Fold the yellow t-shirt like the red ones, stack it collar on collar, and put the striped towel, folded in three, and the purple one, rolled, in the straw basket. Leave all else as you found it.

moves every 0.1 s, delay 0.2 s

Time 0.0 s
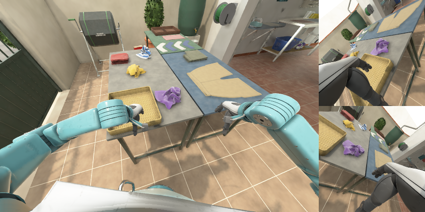C548 R570602317500600500512500599096t515488623i521606624m504606625e614587247 L476608318500600500488500401096t515512623i521394624m504394625e404586285 E507548

hold
B499502499
B498506495
B496513489
B493520483
B491526478
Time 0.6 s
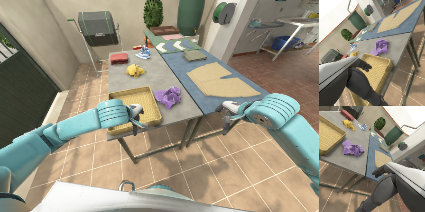C548 R570602317500600500512500599096t515488623i521606624m504606625e615587248 L475608318500600500488500401096t515512623i521394624m504394625e404586285 E507548

B490532474
B488538469
B486543464
B485548460
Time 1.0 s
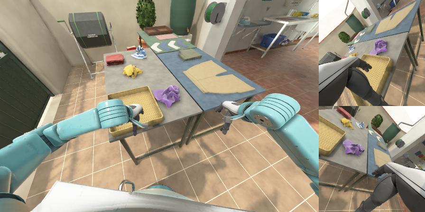C548 R570602316500600500512500599096t515488623i521606624m504606625e614587247 L475608318500600500488500401096t515512623i521394624m504394625e404586285 E507548

B484552457
B483556454
B483560451
B482563448
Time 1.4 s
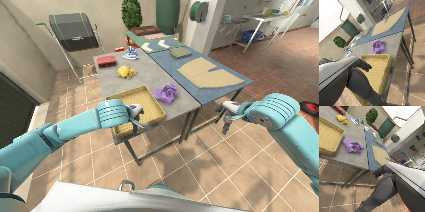C548 R570602317500600500512500599096t515488623i521606624m504606625e617587250 L476608318500600500488500401096t515512623i521394624m504394625e406586284 E507548

B481565446
B480566445
B480567445
B480567445
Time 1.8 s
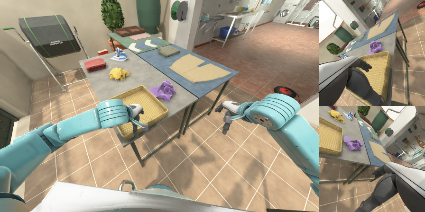C548 R570602317500600500512500599096t515488623i521606624m504606625e617587250 L476608318500600500488500401096t515512623i521394624m504394625e407586284 E507548

B481567444
B481567445
B481565447
B481562448
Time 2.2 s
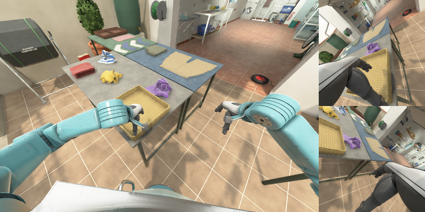C548 R570602317500600500512500599096t515488623i521606624m504606625e618587250 L476608318500600500488500401096t515512623i521394624m504394625e407586284 E507548

B482559450
B483556454
B484552457
B485548460
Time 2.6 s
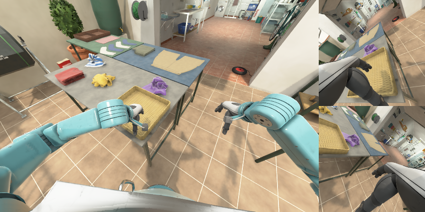C548 R570602317500600500512500599096t515488623i521606624m504606625e617587250 L476608318500600500488500401096t515512623i521394624m504394625e407586284 E507548

B487543464
B488538469
B490532474
B492526479
